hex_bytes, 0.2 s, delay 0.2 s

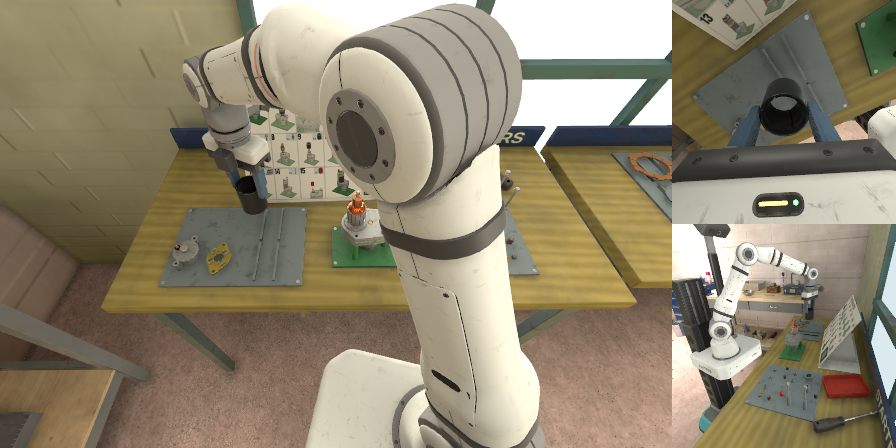R -181 441 444, 0 100 0, 90 0 -44, 56. Camera 605, 0 79 61, 100 0 0

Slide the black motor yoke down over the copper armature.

88C9EB6C98068007F0971
